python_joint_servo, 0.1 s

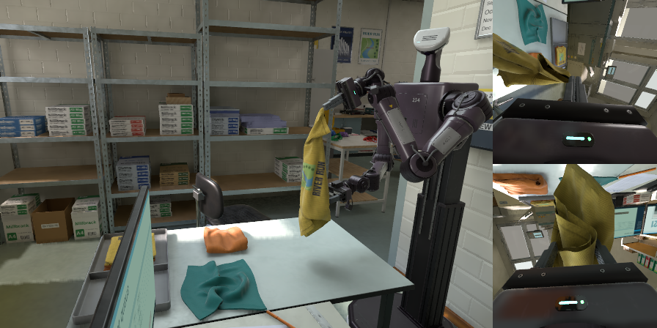R joints -6 0 -42 93 31 -6 -3, 540 34 231, 97 19 -17, -19 98 0, 70. L joints 46 8 -34 124 -8 -106 -48, 548 53 597, 88 0 -47, 47 0 88, 0. Torso joints 851. Base. Camera 1134 1093 662, -26 -94 -24, -97 26 2
right.servo_j([-0.107, -0.002, -0.736, 1.620, 0.549, -0.110, -0.051])
right.gripper.move(0.070)
left.servo_j([0.806, 0.139, -0.585, 2.156, -0.132, -1.852, -0.846])
left.gripper.move(0.000)
torso.move(0.851)
base.move(0.000, 0.000, 0.000)

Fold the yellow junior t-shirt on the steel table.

right.servo_j([-0.103, -0.037, -0.753, 1.594, 0.574, -0.098, -0.071])
right.gripper.move(0.066)
left.gripper.move(0.001)
base.move(0.000, 0.000, 0.001)
